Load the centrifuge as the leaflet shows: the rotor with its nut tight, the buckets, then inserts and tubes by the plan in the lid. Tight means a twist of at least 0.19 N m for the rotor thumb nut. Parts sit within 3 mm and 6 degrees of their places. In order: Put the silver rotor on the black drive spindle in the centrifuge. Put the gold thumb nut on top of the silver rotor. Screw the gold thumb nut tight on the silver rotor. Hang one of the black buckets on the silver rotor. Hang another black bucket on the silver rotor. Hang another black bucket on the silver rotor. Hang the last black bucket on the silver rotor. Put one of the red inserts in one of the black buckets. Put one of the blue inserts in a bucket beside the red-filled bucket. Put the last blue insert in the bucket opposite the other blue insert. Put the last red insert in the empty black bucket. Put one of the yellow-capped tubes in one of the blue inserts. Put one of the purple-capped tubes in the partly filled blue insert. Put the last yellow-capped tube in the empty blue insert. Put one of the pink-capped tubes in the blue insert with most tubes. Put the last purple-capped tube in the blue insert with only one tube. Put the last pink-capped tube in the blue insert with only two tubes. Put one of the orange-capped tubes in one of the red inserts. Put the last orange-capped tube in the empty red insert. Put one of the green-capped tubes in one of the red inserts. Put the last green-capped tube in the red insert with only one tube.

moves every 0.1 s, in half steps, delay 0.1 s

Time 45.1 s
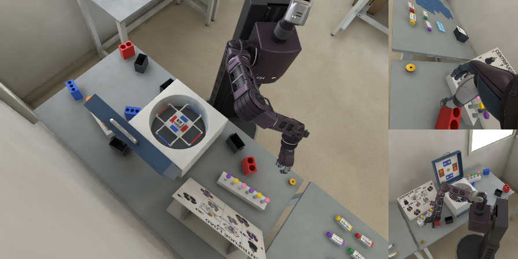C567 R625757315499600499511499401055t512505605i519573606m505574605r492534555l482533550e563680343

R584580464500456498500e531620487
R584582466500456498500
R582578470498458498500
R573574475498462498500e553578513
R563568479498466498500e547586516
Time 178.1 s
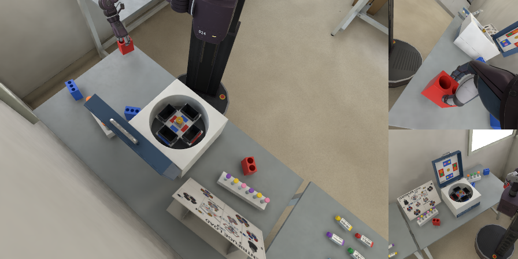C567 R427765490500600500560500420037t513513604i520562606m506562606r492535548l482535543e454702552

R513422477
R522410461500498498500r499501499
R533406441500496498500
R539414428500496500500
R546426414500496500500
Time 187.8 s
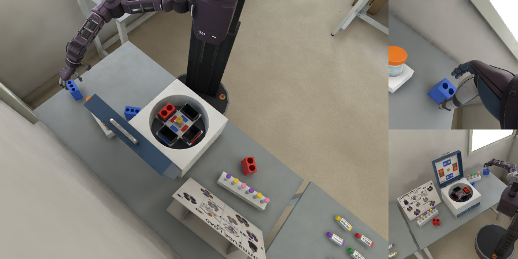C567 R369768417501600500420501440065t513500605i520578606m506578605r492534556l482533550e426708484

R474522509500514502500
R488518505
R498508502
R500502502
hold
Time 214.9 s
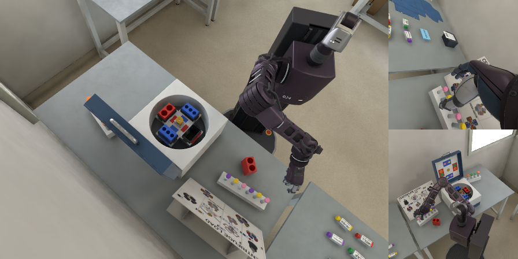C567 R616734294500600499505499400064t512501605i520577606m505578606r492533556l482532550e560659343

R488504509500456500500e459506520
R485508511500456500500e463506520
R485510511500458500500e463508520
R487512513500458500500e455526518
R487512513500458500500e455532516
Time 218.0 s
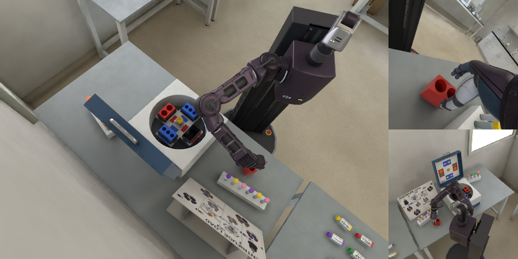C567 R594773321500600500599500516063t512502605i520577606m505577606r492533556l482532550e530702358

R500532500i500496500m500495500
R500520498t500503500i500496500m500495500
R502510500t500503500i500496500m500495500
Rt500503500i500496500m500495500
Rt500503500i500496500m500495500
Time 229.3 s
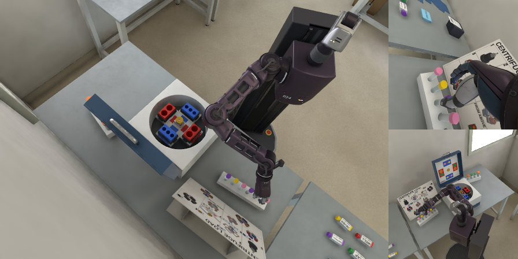C567 R596761284501600501509501400054t513506605i520573605m505573605r492534555l482533549e540709348

hold
R502502500
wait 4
R502498502
hold
hold
R500508502t500505500i500496500m500495500
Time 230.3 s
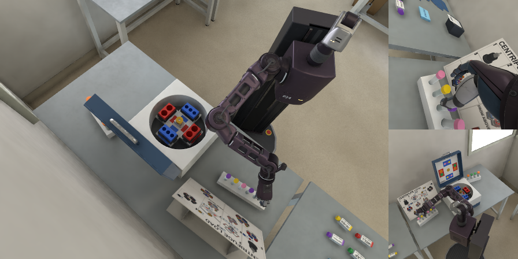C567 R597763283500600500508500400054t513506605i520573605m505573605r492534555l482533549e541709347

R500518502498500502500
R500524502t500505500i500496500m500495500
R502522502t500504500i500495500m500495500
R502516502t500504500i500495500m500495500
R502510502t500504500i500495500m500495500
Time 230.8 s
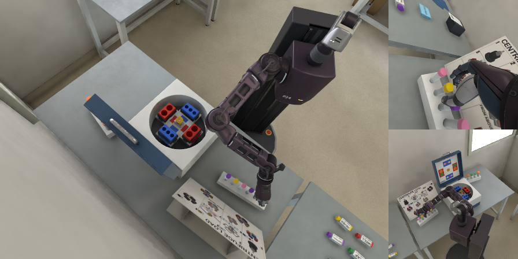C567 R597767283500600500508500400042t513512605i520567606m505566605r492534555l482533549e541712347

Rt500504500i500495500m500495500
Rt500504500i500495500m500495500
Rt500504500i500495500m500495500
Rt500504500i500494500m500495500
Rt500504500i500494500m500495500
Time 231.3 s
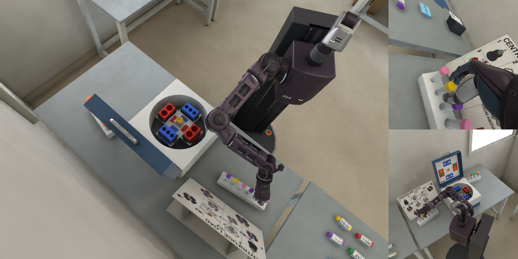C567 R596768284500600500508500400028t513518605i520559606m505558605r492534555l482533549e541713347

Rt500505500i500494500m500495500
Rt500505500i500494500m500495500
Rt500505500i500494500m500495500
Rt499500500m500495500
Rt500504499i500498499m500499499
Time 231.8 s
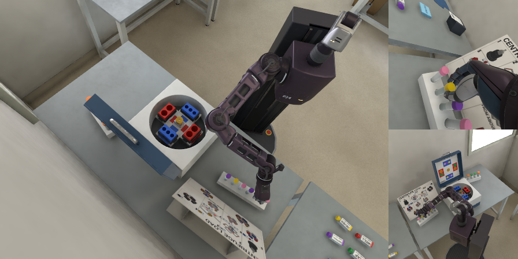C567 R597768283500600500508500400017t513522605i520551606m505552606r492534555l482533549e541713347

Rt501509497i499497498m500498498r500500499l500500499
Rt501515496i499496498m500497498r500500497l500500498
R502496500i499494498m500495498
R504490502t501512497i499493498l501500498
R504478502r500500498l501500498
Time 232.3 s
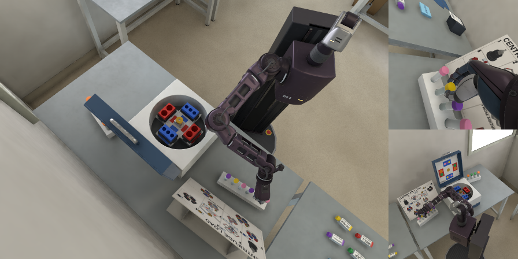C567 R596768283500600500508500400015t513524604i520551605m505552605r492534553l482533548e541712347

R502468502r500500498
R502456500r500500498l500500498
R502450500e494468498
R502450502r500500498l500500498e494464498
R502456502e496470498
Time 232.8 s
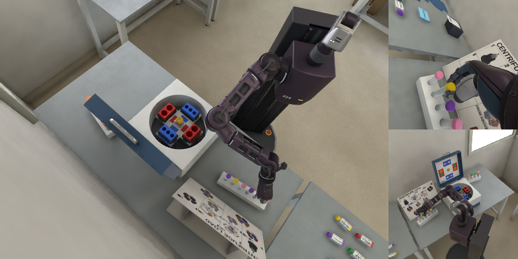C567 R597759283500600499508499400015t513524604i520551605m505552605r492534550l482533545e540706347

R502464502e498484500
R502474500r500501498l500501499e498488500
hold
hold
hold
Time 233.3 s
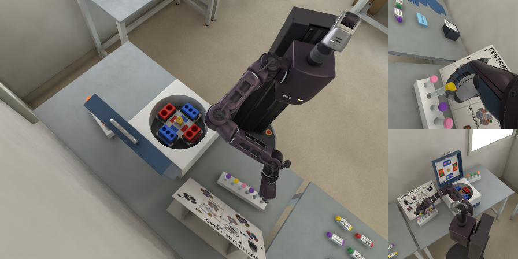C567 R596753283500600500508500400015t513524604i520551605m505552605r492535548l482534543e540704347

R504490502
R504478502
R502458502
R500440502
R494420506
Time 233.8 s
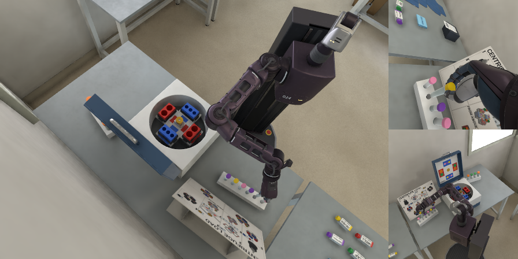C567 R597747284500600500508500400015t513524604i520551605m505552605r492535548l482534543e539700347

R488406509
R471408519e475424529
R455420530500498500500e466414546
R432436545e449440570
R415450556e442476583
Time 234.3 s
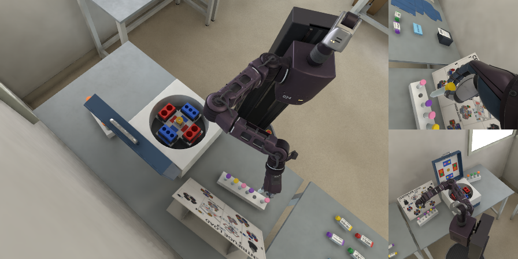C567 R589727288500600499509499400015t513524604i520551605m505552605r492535548l482534543e532685355

R405462562e439494595
R401472563
R401480565502500500500
R401484565
R399488567
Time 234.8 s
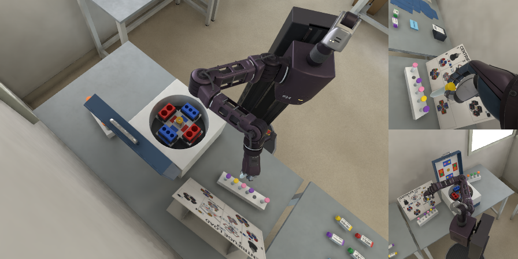C567 R566720303500600499509499400015t513524604i520551605m505552605r492535548l482534543e519686380

R399490567
R401492565t503511497r500501499l500501500
R401492565
R399494565502500500500
R397496567
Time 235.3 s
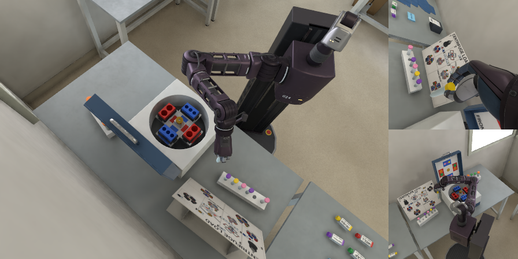C567 R541718319500600499509499400015t514524604i520551605m505551605r492536547l482535543e515692404

R397498567
R399498567t500512497
R399500567
R401502565
R401504565
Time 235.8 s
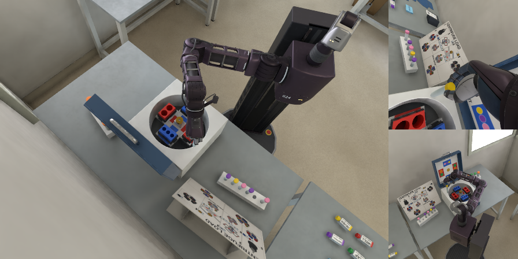C567 R515717335501600500509500400015t514524604i520551605m505551605r492536547l482535543e517696421

R403506563
R411508558
R422508550e505492520
R438510541
R454510532
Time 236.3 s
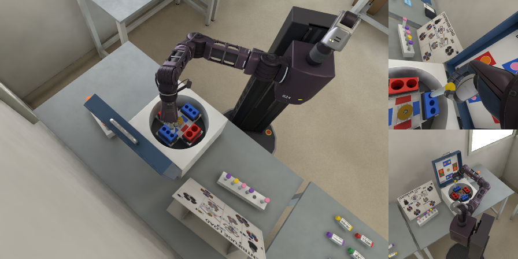C567 R493719349501600500509500400015t514524604i520551605m505551605r492536547l482535543e519696427

R469510521
R481506511
R494504504
hold
hold
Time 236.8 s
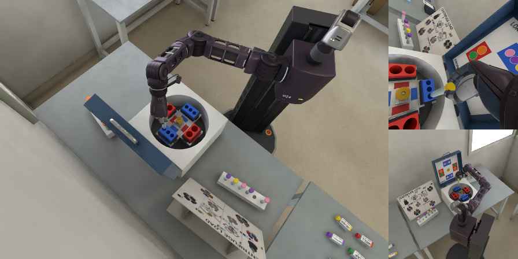C567 R487721353501600500509500400015t514524604i520551605m505551605r492536547l482535543e519696428

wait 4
R502498496
hold
hold
hold
R504502500
R504504502500502502500
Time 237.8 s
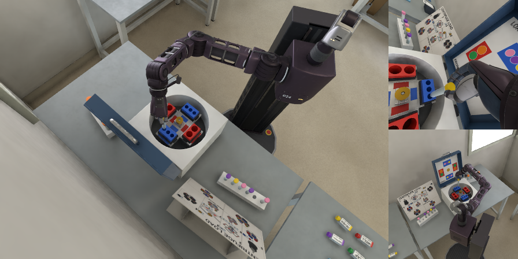C567 R487721353500600500509500400015t514524604i520551605m505551605r492536547l482535543e519696428

R504508502
R502510500e500492506
R502514500
R502516498
R502522500
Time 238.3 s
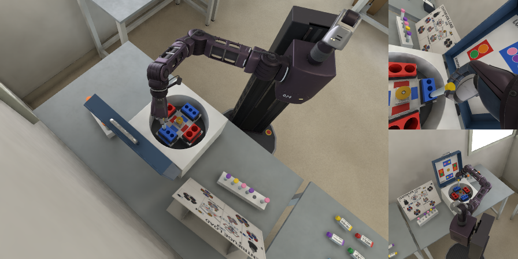C567 R487724353500600500508500400015t514524604i520551605m505551605r492536547l482535543e520695430

R502528498
R502546498
R502562496
R502566498
R502556498
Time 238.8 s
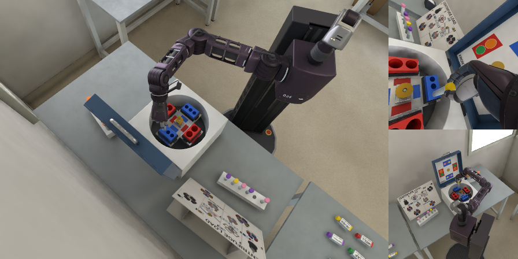C567 R487735353500600500508500400015t514524604i520551605m505551605r492536547l482535543e520695431

R502540498
R502524498
R502512498
R502506500t500511497
hold
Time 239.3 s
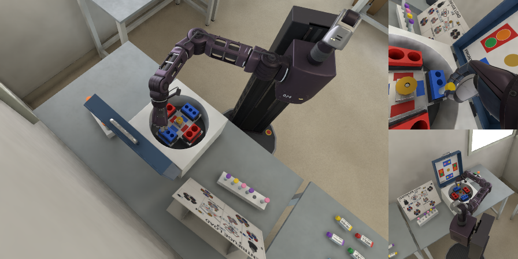C567 R487742353500600500508500400015t514524604i520551605m505551605r492536547l482535543e520696431

hold
R502500498
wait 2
Rt500506499i499497499m500497499
R502498498t501500500i500499500m500499500
Rt500498500i500502500m500502500
R502496498t500496500i500504500m500505500
R502490500t500490500i500513500m500512500r500500501l500500501
R502484500t499490500i500514500m500513500r500497503l500498504
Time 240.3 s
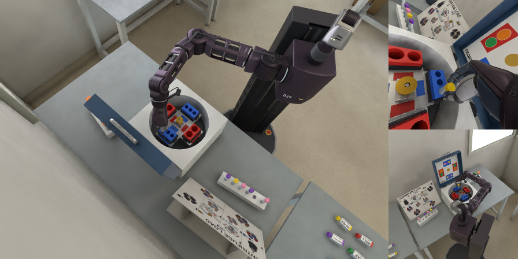C567 R487742353500600500508500400022t513520605i520554606m505555605r492536547l482535543e520696431

R506478498t499494500i500510500m500509500r500499505l500499503
R514474493r500499503l501498504
R531476483502502500500r500500502l501499503
R551484472502506500500r500500502
R574494459500508500500
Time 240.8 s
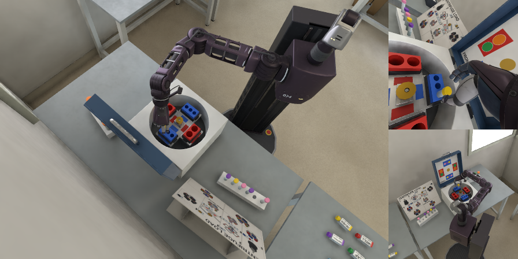C567 R491737351500600501507501400041t512512605i520566606m505566605r492534552l482533548e520695431

R591500448500510500500r500500502l500500501
R603508439500510500500l500500501
R607516435500510500500r500500502l500500501e487502471
R605522433498510498500e486506457
R605526431498510498500
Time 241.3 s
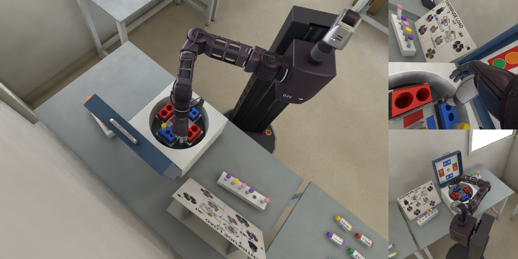C567 R513739338499600501499501400041t512512605i520566606m505566605r492534555l482533550e518694426

R601530433498510498500
R601534433500510500500
R601538431500510500500
R599540433500510500500
R597544433498510498500
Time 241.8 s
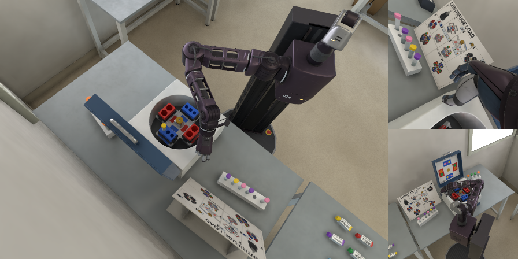C567 R537747321499600501490501400041t512512605i520566606m505566605r492534555l482533550e515697404

R595544436498510500500e509518386
R587544444498508500500
R576540450498508500500
R560538463
R545534472500504500500
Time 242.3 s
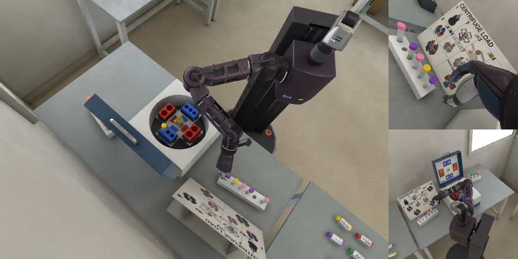C567 R558757307500600500483500401041t512512605i520566606m505566605r492534555l482533550e519702380

R527528485
R516520493500502500500
hold
hold
hold
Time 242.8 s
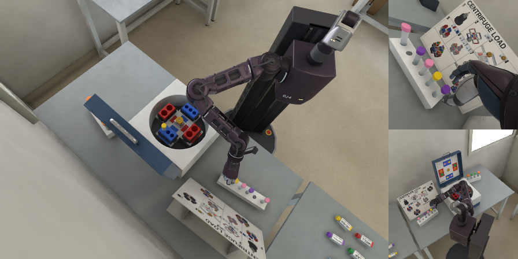C567 R563763304500600500482500402041t512512605i520566606m505566605r492534555l482533550e521705375

hold
hold
hold
R500498502
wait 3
R504516500t500505500i500494500m500495500
R504530500
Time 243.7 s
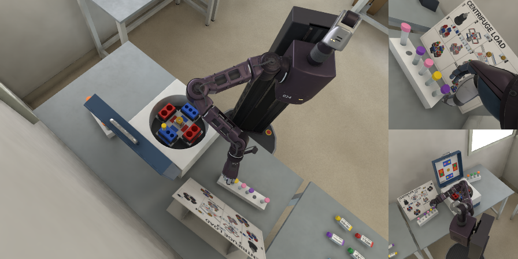C567 R563763304500600500482500402041t512513605i520566606m505566605r492534555l482533550e521705376

R504530500t500505500i500494500m500495500
R502520502t500505500i500494500m500495500
Rt500505500i500494500m500495500
Rt500505500i500493500m500495500
Rt500505500i500493500m500495500
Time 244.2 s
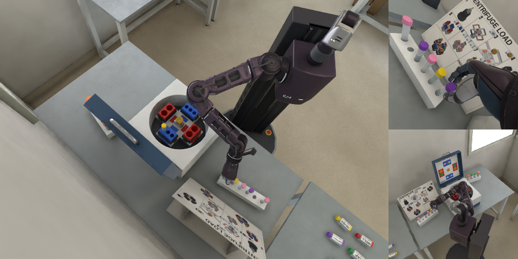C567 R563768304500600500482500402023t512520605i520556606m505557605r492534555l482533550e521707375

Rt500505500i500493500m500495500
Rt500505500i500493500m500495500
R502500500t500503499i500497499m500499500
Rt501508498i499496498m500498499
R502500500t501513496i498495497m500496497r500500498l500500498
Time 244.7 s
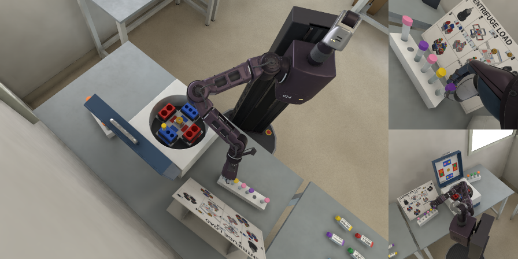C567 R563768304500600500482500402016t512523605i521550606m505553606r492534555l482533550e521707375

R502496500t502514495i498493497m500495497l501500498
R502490500t502513496r500500497
R502478500m500494498l501500498
R502468502r500500498
R502458500r500500498l500500498
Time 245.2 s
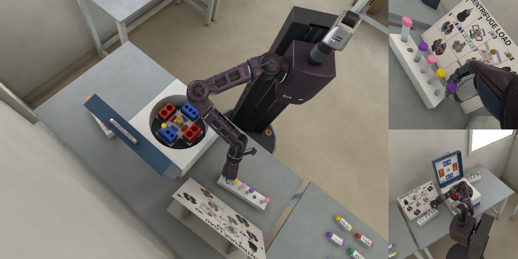C567 R563766304500600500482500402014t512525604i520550605m506553605r492534552l483533547e521706376

R502452500
R502450500t501512497r500500498l500500498
R502454500
R502464502i499493498r500500498l500501498
R502476502e498482502
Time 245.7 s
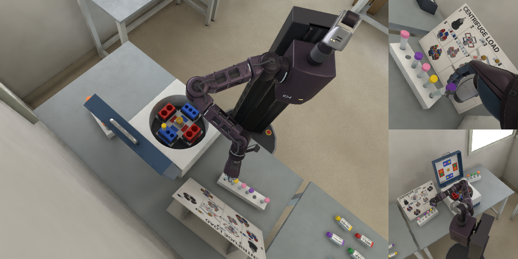C567 R563755304500600500482500402014t512524604i520550605m506553605r492534549l482533545e520702376

R502486500
Rr499501499l500501499
hold
hold
R502492502
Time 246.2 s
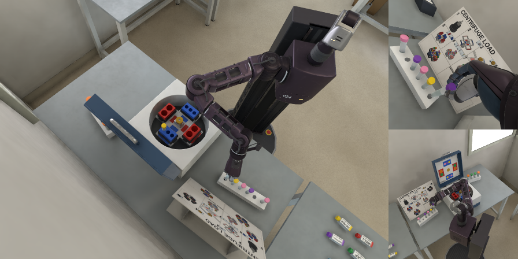C567 R563753304500600500482500402014t512524604i520549606m506553605r491534548l482535543e520700376

R500482502r500501499
R492464506
R483450511
R469436521500502500500
R455426530500504500500
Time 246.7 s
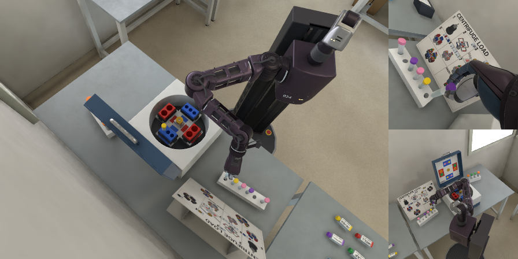C567 R559744306500600500481500402014t512524604i520549606m506553605r492535547l482535543e518697380

R440420537500506500500
R432420543
R426426547500504502500
R422432550502506502500t503513497m499494498r500501500
R417442552502508500500
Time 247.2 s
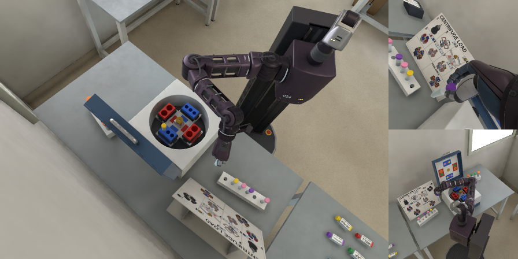C567 R542725317500600500477500403014t512524604i520549606m506553605r492535547l482535543e515692398

R413450554500508500500
R409462558500508500500
R407472562500508500500
R405482564502508500500
R405490564500508502500e511512567
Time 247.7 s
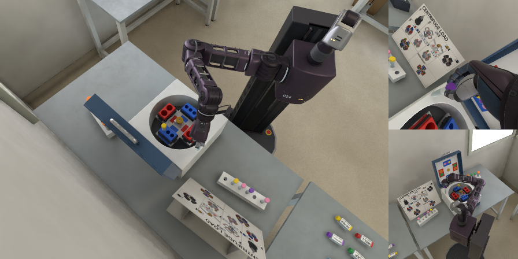C567 R520717331500600500471500404014t513524605i521550606m505552605r492536547l482535543e516693417

R409500562500508502500t501513496e513514561
R411506562500510502500e513514555
R421510554502508500500
R430514549502508500500
R446514537500506502500
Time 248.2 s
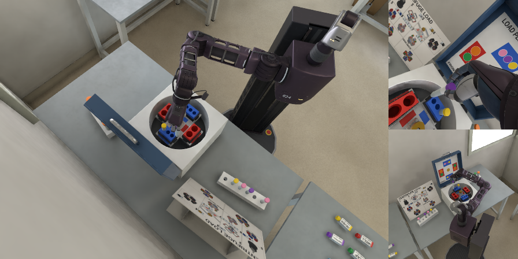C567 R499718345500600500465500406014t513525605i521550606m505553605r492536547l482535543e519696429

R459514528500506502500
R475512519
R485510511
Rt500512497
hold
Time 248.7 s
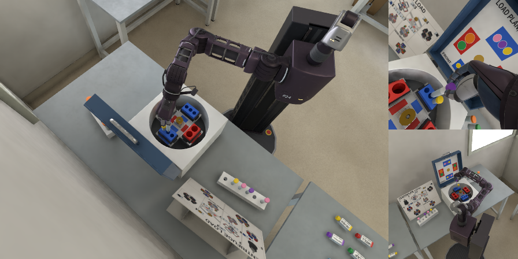C567 R492721350500600500462500407014t513525605i521550606m505553605r492536547l482535543e521696432

R502500498
hold
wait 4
R502500496
hold
hold
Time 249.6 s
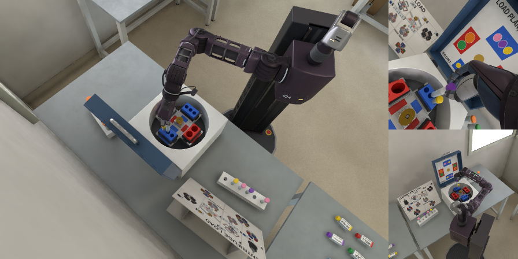C567 R492721350500600500462500407014t512524605i520549606m505553605r492536547l482535543e521696432

hold
R504500498502500500500
R504502496504500500500
R504506496
R504510498
R504514500
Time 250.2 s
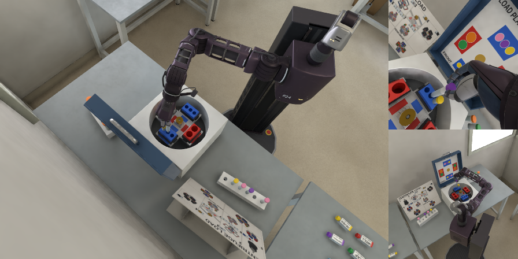C567 R492722349500600502462502407014t512524605i520549606m505553605r492536547l482535543e520696432

R502516500
R502520498
R502528498
R502546498
R500562498
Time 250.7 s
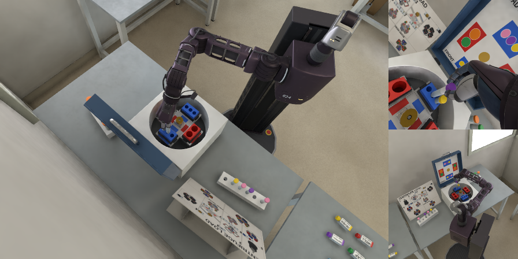C567 R492728349500600502462501407014t512524605i520549606m505553605r492536547l482535543e521696433

R500566498
R500558498
R502540498
R502524498t502513496
R502512498
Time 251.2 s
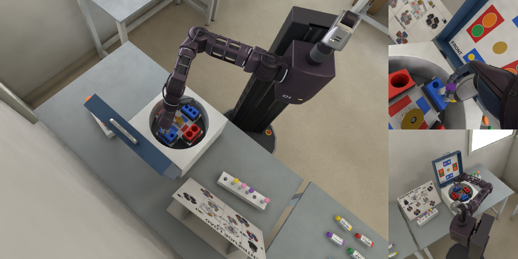C567 R492741349500600502462502407014t512524605i520549606m505553605r492536547l482535543e521696433

hold
R502502498
hold
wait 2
R502498500t501506499i499497499m500497499
Rt500500501i500499500m500499500
